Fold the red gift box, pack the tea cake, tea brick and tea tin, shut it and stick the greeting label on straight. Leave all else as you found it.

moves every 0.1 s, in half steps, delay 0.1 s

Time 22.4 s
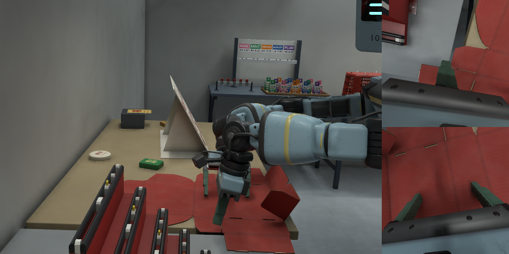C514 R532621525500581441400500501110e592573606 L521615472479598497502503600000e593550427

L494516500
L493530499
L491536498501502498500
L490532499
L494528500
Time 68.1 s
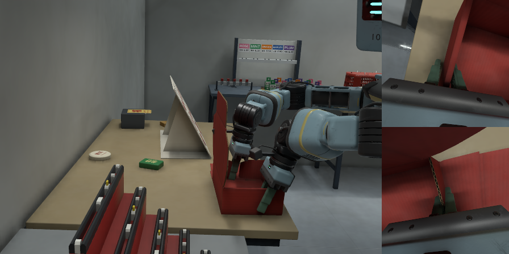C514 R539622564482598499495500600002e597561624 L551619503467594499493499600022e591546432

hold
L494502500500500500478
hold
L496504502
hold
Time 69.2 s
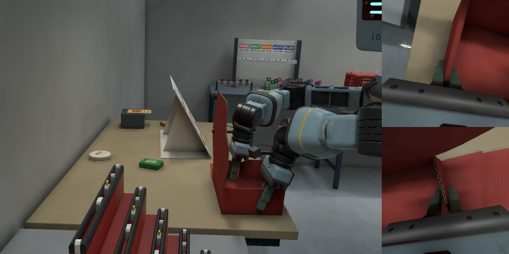C514 R539622562483599498493501600023e597561624 L552619503467595499494499600009e591546433

hold
R501538514
R501526514
R498496514
R496456515
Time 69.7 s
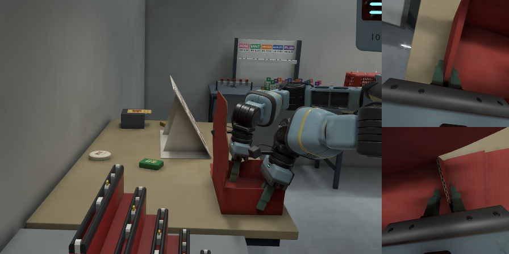C514 R539622562485599498493501600024e596561623 L551619504467595499495499600009e591546433

R493408502e498450499
R499390507498500499489
R508402531493500496500
R518432560484500491477 L500504497
R526480584476502488500 L499504492500502500500
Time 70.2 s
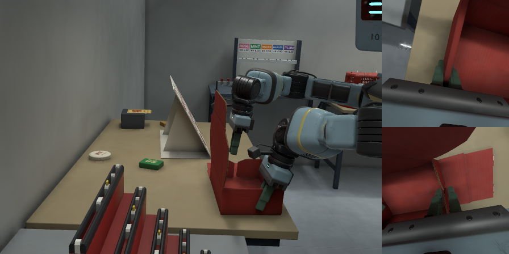C514 R540599569487599495494504600008e598551627 L551619503467595499493499600009e591546433

R524526599472502487500 L498504487500504500500
R514558598470500485500e557542572 L497504485
R505568590470502485500e545540552 L496504483500502500500
R501568582473502488500e537540537 L497504482500504500500
R499556567478500492500e526532522 L496504483
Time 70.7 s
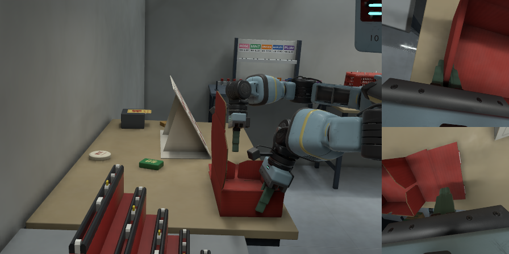C514 R544609594499595468498532595000e612559645 L550619500467595500496499600009e592546429

R499544551482500493500 L496506483500502500500
R499532536490502494500 L497506485501502498500
R500516518495502496500 L499506486500504500500
L498506487
hold
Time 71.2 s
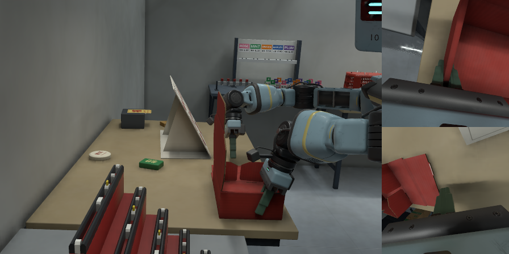C514 R544617604504590457500543590000e616565649 L550619496467595501499499600009e594546426

hold
L500506497
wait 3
R500498497
hold
hold
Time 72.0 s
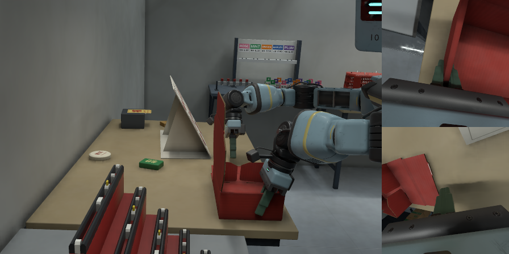C514 R544617604504590457500543590000e616565649 L549619496467595501499499600009e594546425

R501500498
hold
hold
R494506498 L500506497506500500500
R490512494500498503500 L500504497510500501500
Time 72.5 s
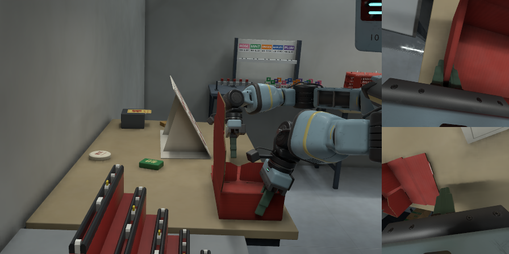C514 R544617603504590457500543590000e617565649 L549619496467595501499499600009e594546425

R488516490500498506500 L500504494513500500500
R489516488 L500504494516500500500e513504475
R492512478500500503500 L500504497513500500500
R496504468 L500504500507500501500
R501500464 L500504500503500500500
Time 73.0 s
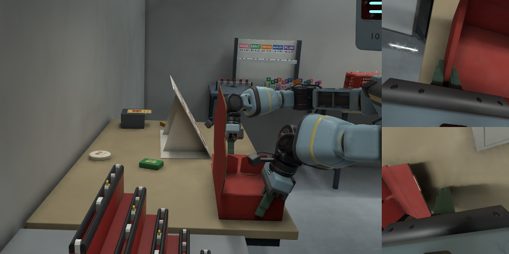C514 R542620599501591458498542591000e615566647 L549619495467594512499487599009e597547420

R501496464
R501492474 L502506501498500499500
R499488489 L500506503496500499500
R498482499 L500506503492500501500
R500476497 L500506503487500500500
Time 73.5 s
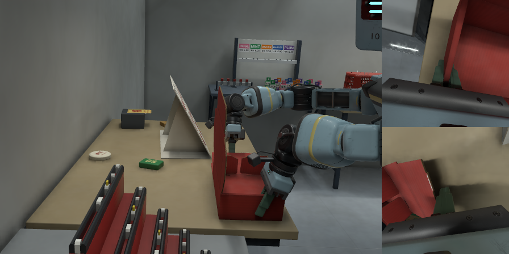C514 R542618593501591458498542591000e613566645 L549619495467594509499490599009e597547420

R501470493 L500508503487500500500
R499464489 L500514503490500499500
R500456482503500500500 L500516503493500499500
R499450473507500501500
R498446465511500499500
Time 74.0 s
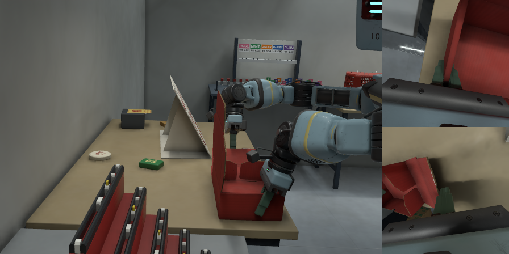C514 R542608590501591459498541591000e612563645 L549619495467595501499498600009e594546425

R499444455516500500500e471460473
R498448446521500500500e466454463 Le500508503
R502452439526500501500
R501458430528500500500
R499468426530500499514
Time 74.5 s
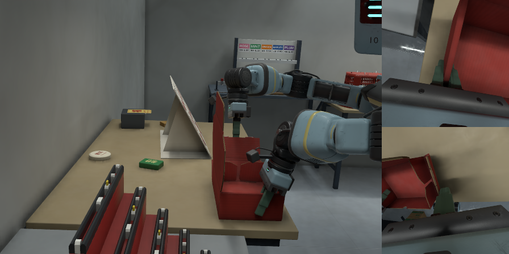C514 R542595578501597475498525597000e604552636 L549619495467595501498499600009e594546425

R498480431531500500500
R499490442528500500521
R500502453518500500500
R500510460507500501519
R498518472e493498481
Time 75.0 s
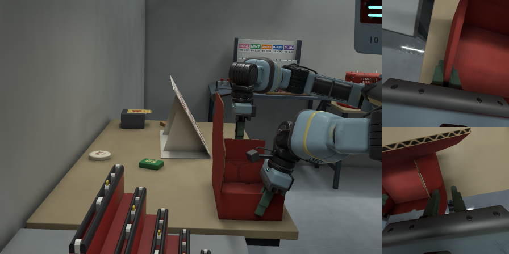C514 R543590560500600501498499600033e595545617 L549619495467595500498499600009e594546425

R498522480500500500516
R499526483
R499530486498498499505
R499532489
R498534490500500500506
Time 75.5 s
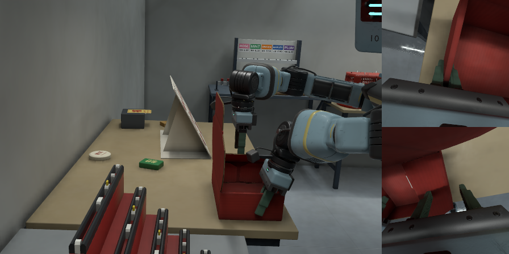C514 R543596555500600501497499600061e593546614 L549619495467595500498500600009e594545426

R499538492500500500500
R499538489
R498540490
R499536492
R500526494
